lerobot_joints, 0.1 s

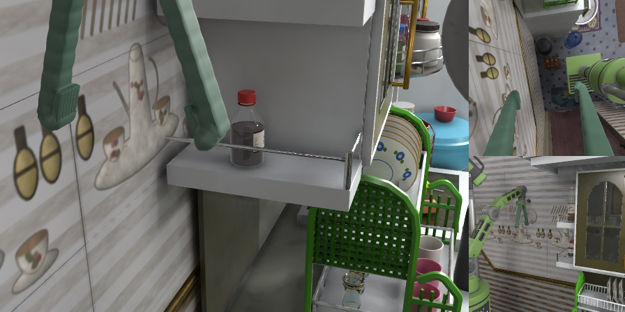R joints -80 28 37 0 115 80, 171 557 240, 0 0 -100, 0 -100 0, 140. Torso joints 221. Camera -291 288 432, 87 31 -39, 33 -94 -1
{"j1.pos": -79.7, "j2.pos": 28.4, "j3.pos": 36.9, "j4.pos": 0.0, "j5.pos": 114.5, "j6.pos": 79.6, "grip.pos": 100, "t1.pos": 220.7}

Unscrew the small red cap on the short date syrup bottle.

{"j1.pos": -79.0, "j2.pos": 29.1, "j3.pos": 36.0, "j4.pos": -2.4, "j5.pos": 114.4, "j6.pos": 77.9, "grip.pos": 71, "t1.pos": 220.7}
